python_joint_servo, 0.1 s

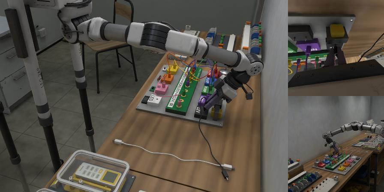R joints 20 98 -122 54 -56 105 13, 780 -4 61, -57 -15 -81, 23 -97 2, 11. Torso joints 641. Base. Camera 799 -908 677, -25 80 -55, 95 30 0
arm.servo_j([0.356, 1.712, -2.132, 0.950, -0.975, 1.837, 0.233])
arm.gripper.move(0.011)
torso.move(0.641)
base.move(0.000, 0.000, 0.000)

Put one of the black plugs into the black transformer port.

arm.servo_j([0.353, 1.702, -2.135, 0.944, -0.980, 1.830, 0.231])
arm.gripper.move(0.000)
